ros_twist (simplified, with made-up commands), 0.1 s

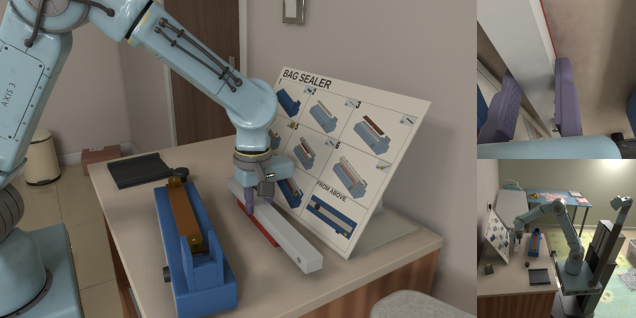R 510 -176 39, 0 1 -100, -100 8 0, 29. Base. Camera 211 -688 398, 43 81 -40, 88 -48 -2

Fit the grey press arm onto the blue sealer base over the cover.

twist: {linear: {x: 0.001, y: 0.000, z: 0.010}, angular: {x: 0.00, y: 0.00, z: 0.00}}
gripper: {position: 0.000}
cmd_vel: {linear: {x: 0.000, y: 0.000}, angular: {z: 0.00}}
